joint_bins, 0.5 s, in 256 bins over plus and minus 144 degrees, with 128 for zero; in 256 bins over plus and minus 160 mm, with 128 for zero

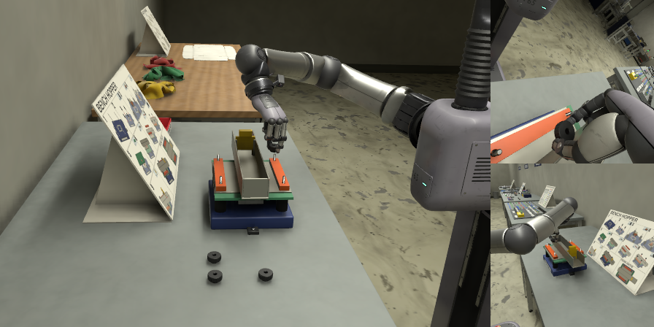R joints 110 55 86 96 -42 -88 -68, 426 -117 154, 0 0 -100, -39 92 0, 11, tips 12 24 104, 12 56 105, 5 38 52, -9 36 47. Torso joints 635. Base. Camera 617 876 522, -12 -92 -38, -99 11 4

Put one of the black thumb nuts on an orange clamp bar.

127 128 129 124 128 115 111 0 128 128 128 128 128 128 128 128 128 128 128 128 128 128 128 128
